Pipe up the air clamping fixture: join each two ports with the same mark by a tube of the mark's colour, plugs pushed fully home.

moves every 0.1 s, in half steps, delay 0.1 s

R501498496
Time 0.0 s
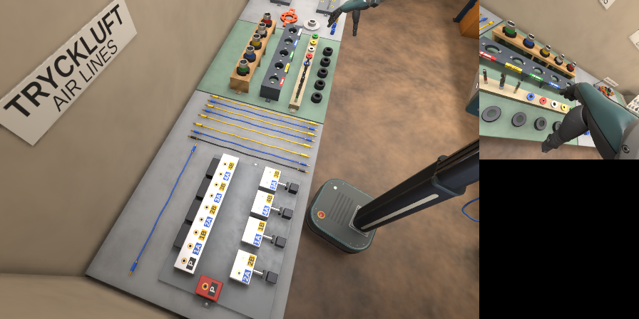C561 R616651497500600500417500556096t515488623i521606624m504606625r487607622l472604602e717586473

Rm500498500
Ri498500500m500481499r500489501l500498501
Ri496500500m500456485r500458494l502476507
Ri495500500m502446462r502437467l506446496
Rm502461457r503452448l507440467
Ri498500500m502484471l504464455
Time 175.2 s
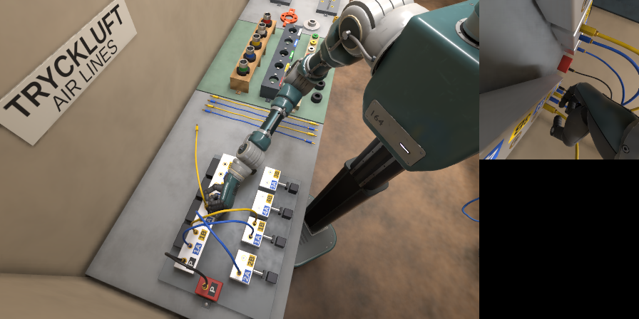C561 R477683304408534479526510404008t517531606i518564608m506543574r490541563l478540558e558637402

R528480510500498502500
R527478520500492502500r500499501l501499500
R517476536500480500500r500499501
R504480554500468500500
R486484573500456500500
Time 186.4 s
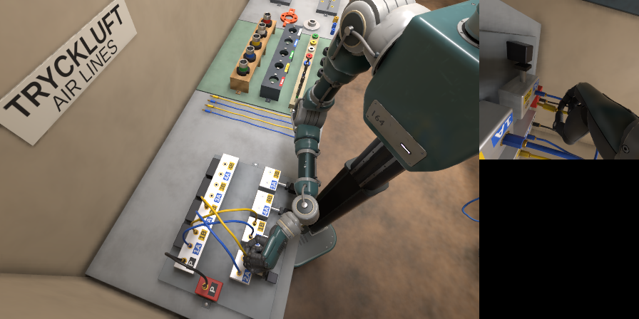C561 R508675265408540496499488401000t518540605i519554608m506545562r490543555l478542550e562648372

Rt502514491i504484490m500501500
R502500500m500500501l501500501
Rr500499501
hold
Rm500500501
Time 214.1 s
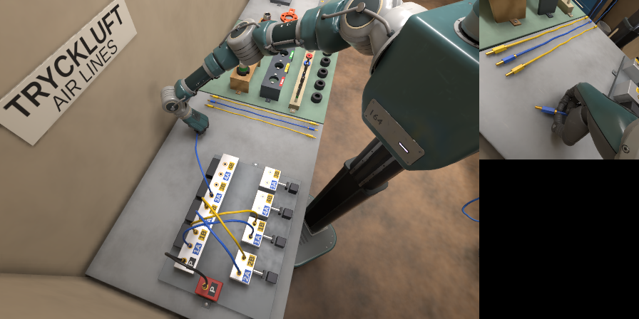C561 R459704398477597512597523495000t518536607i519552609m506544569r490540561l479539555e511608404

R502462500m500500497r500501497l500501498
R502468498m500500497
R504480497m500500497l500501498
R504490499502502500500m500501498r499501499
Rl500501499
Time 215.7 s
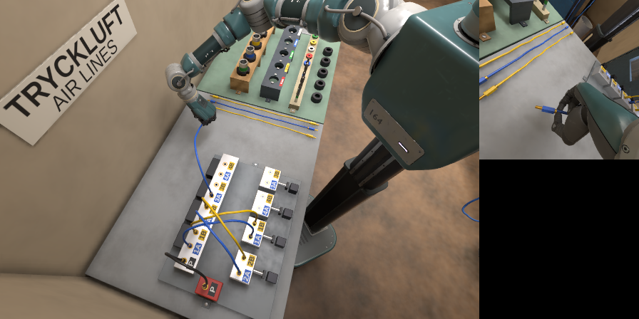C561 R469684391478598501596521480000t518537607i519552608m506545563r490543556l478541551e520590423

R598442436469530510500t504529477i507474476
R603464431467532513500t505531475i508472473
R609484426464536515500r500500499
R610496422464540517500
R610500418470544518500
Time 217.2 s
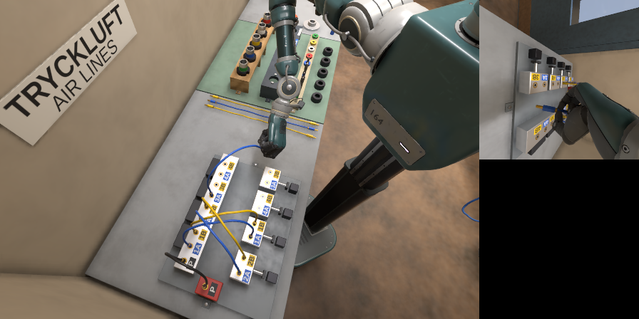C561 R523670348438577484537510408000t518539606i519554608m506545563r490543556l478541551e534574435

R523506446471540536500
R515512447473536536500
R509520448478530533500
R504526453486520526500
R499526464491512519500
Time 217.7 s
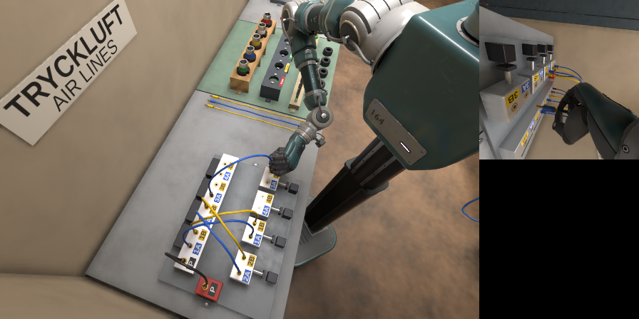C561 R529671335415553494501491400000t518539606i519554608m506545563r490543556l478541551e552608430

R497522476493506511500
R496516486
R497510492500502502500
R499504496
R502500498500500500500
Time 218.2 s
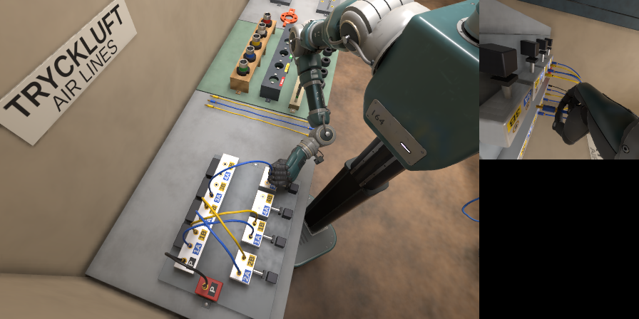C561 R528676328409541498494484401000t518539606i519554608m506545563r490543556l478541551e559618424

hold
hold
R500508500
R498514502
R500518502
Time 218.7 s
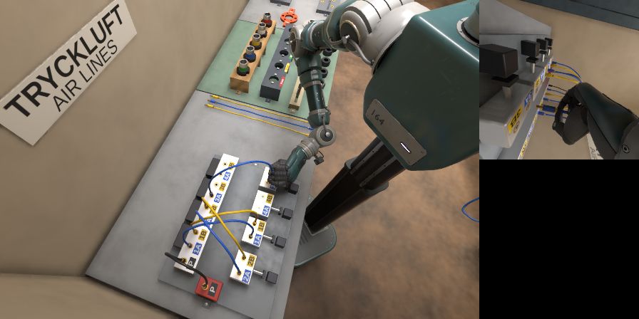C561 R528676328409541498494484401000t518539606i519554608m506545563r490543556l478541551e559618424

R500516500
R500514498502500500500
R500510498
R500508500508500499500
R500506498512500498500
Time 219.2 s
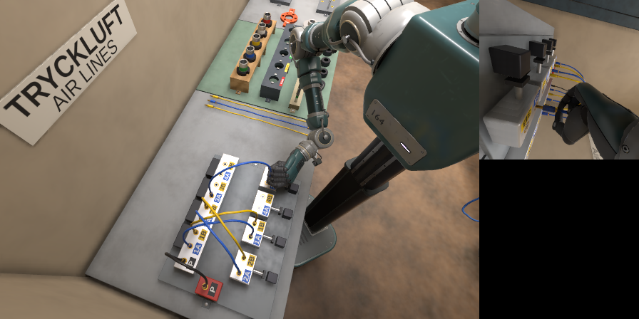C561 R528680329409541499494485401000t518539606i519554608m506545563r490543556l478541551e559619423

R500504498
hold
hold
hold
hold
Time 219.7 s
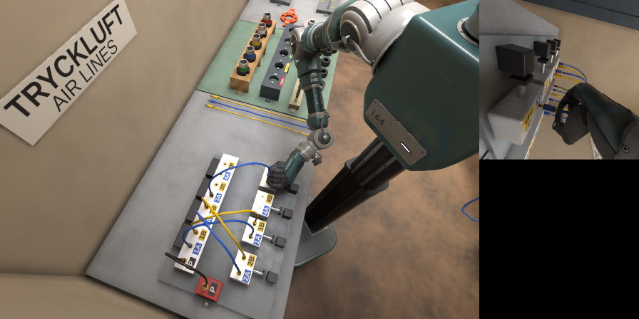C561 R528681329409542501494490401000t518540606i519554608m506545563r490543556l478541551e559620423

R500508498i508471474
R500516498
R500526500t505528476
R500530502
R501532504
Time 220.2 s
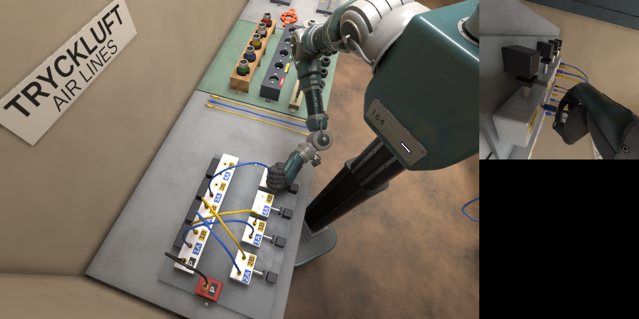C561 R527683329409541501494489401000t518540605i519555607m506545563r490543556l478541551e560620422

R503532504t505527477
R503530504i508470476
Rt505526478
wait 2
R504524501t505523481i507471479m500500501r500500501l500500501
R504520501t502512493i503483491m500499505r500500503l500500503
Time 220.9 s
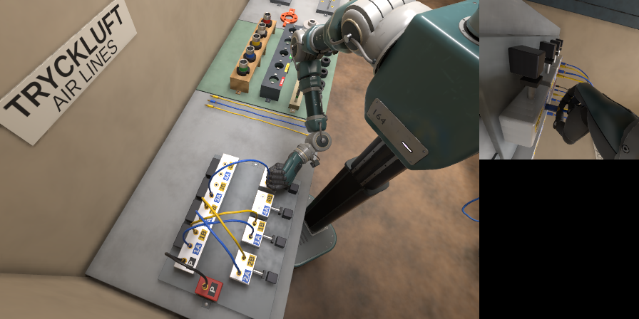C561 R527685329409542500494488401000t517542604i519556606m506545563r490543556l478541551e559621421

R504514501t500496500i500500499m500498508r500498507l501498507
R504508501t500490502i499507501m500499506r500498508l501499505
R504504501t500489502i499508501r500498507
R506494501502500502500i499506501m500500502l500500502
R514486498t500498501i499502501m500500502
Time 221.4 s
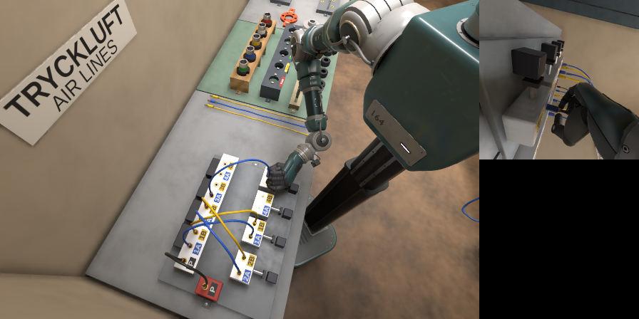C561 R528685330410543501494490401005t517533606i518562607m506543571r490541565l478540557e560621422

R522486499t500501500i500499500m500500503
R530482500
R537474507502500498500l501499501
R542470522501498494500
R544474538502496486500
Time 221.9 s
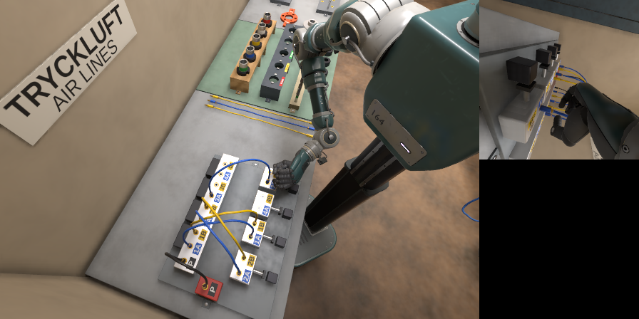C561 R534681330410543501494490401007t517531606i518563608m506543574r490540566l478539559e562619423

R547480558505492475500
R548486572507488463500
R543490575508486454500
R538494567511486448500
R530494554512488444500
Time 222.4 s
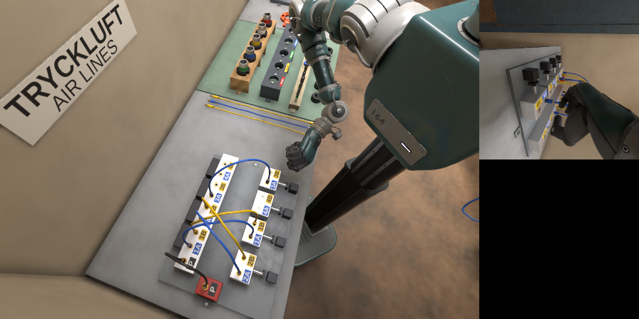C561 R546677346424564496501495400007t517531606i518563608m506543574r490540566l479539559e554600434

R525494545512490442500
R520496540514492441500
R517498538514494441500
R517498538514498441500
R518500540516500441500
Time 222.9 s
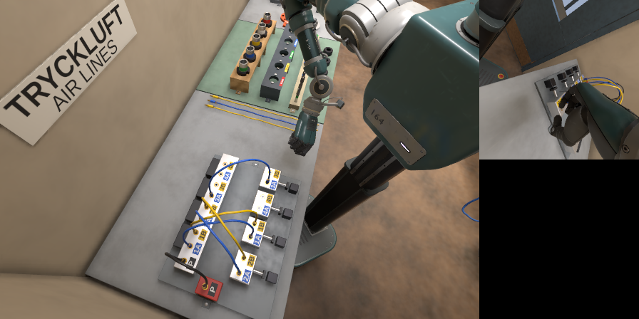C561 R554677358461592500509503400007t517531606i518563608m506543574r490540566l479539559e537576437

R520500540515504445500
R519500536513506450500
R521502537512508454500
R524504539508512456500
R525506545508516458500
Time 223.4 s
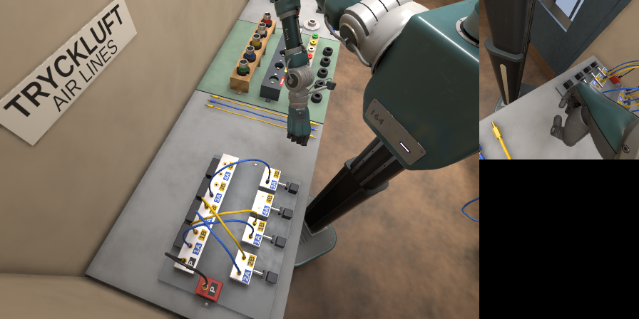C561 R561677370512599512510511401007t517531606i518563608m506543574r490540566l479539559e530563434

R530520552505524465500
R534536558502532473500
R536546554498534486500
R532548542497530496500
R527550533498528502500
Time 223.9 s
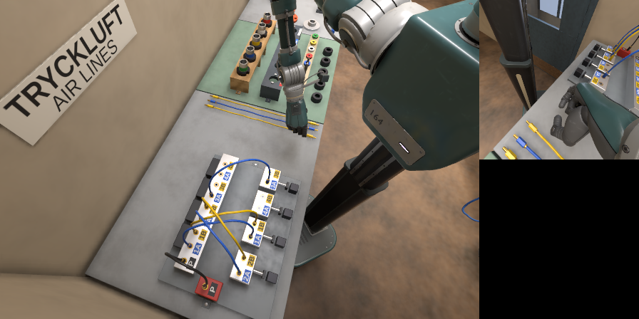C561 R569683383540591507491512401007t517531606i518563608m506543574r490540566l479539559e531564435

R525554533501528504500
R525558535499528504500
R523556531498524502500e533552507
R517544524500518500500
R512530516500510498500
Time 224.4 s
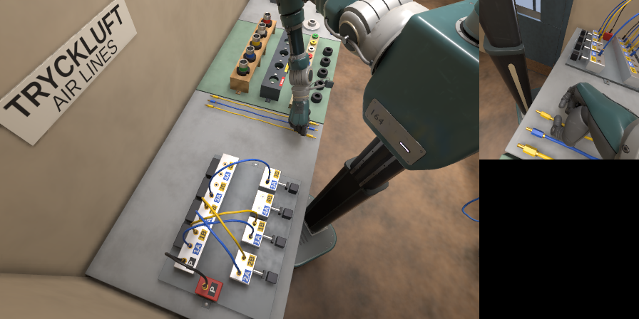C561 R574697392538592496467509406007t517531606i518563608m506543574r490540566l479539559e538576437

R505518505500506498500
R504508501
hold
R500500498
hold
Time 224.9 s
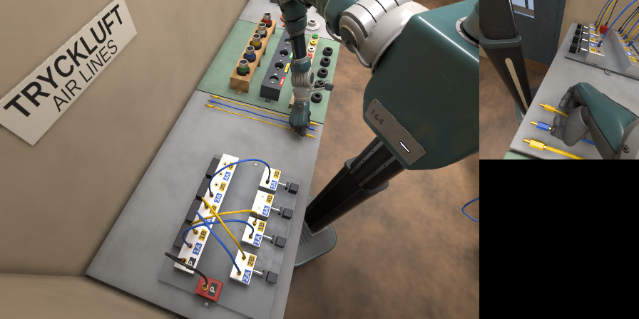C561 R576702394539592493462510408007t517531606i518563608m506543574r490540566l479539559e541580437

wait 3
R499500496
hold
R499498496
hold
hold
R499506494
R499512492
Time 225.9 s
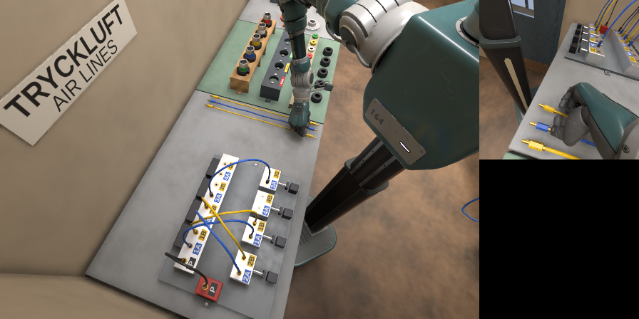C561 R576702394539592493462510408007t517531606i518563608m506543574r490540566l479539559e541580437

R499518490
R499522490
R499522492
R499518494500500498500
R499512496
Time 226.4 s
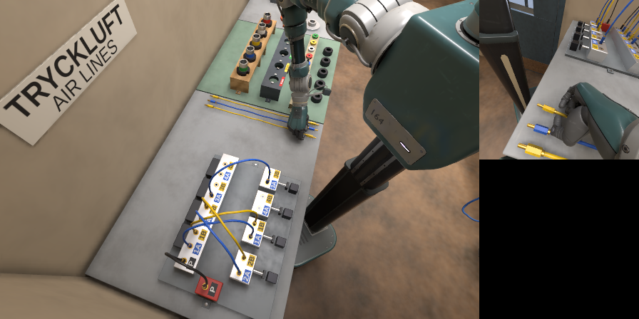C561 R575706392539592493462510408007t517531606i518563608m506543574r490540566l479539559e543585437

R500508498
hold
R502506500
Ri499502502
Ri499502503
